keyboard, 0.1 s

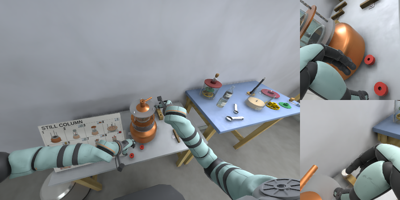R 55 401 406, -63 57 52, 70 14 70, 17, tips 13 19 104, 13 61 105, 5 36 61. L -103 591 230, 0 100 0, -56 0 -83, 39, tips 13 -14 104, 20 -65 105, 5 -65 105. Base. Head -14 37. Camera 694, 1 67 74, 100 -2 0

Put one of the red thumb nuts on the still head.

R> d20 f12 w9 k1 q4 l4 z8 L> f3 w1 x1
